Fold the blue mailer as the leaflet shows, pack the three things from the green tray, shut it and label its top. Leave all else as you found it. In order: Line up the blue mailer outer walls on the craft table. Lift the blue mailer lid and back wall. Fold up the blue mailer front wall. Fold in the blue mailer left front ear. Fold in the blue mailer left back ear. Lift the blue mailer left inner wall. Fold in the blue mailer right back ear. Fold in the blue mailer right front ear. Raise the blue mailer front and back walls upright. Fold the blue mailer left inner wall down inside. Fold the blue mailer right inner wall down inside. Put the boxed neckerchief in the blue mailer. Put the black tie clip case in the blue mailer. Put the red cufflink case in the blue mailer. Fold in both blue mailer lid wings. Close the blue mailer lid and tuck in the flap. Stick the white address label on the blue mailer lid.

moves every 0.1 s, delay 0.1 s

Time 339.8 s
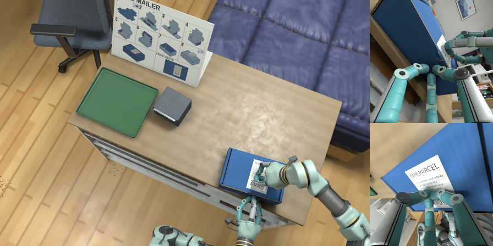C570 R562806303461591513519522404000t500492645i502503644m492500645e628760240 L557817284528522593507403521010t500512646i512493646m488493646e474818247

R494505482t500515492
R494505482i486490489 Lt500506502
R494505482t500514492i487490489m519493487 Lt500506503
R495505486i488490490m518493488 Lt500506503
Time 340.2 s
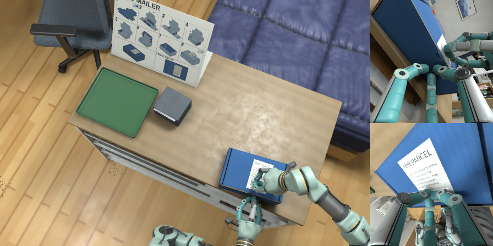C570 R560807298461591514519522404000t500492646i502503644m492500646e629761238 L557817284528522593507403521011t500513646i512493646m488493646e474818247

Rt500511494i491492493m515495491
Rt500511493i491492492m515494490 Lt500507503
Rt500512493i490491491m516494489
Rt500513492i489491490m517493488
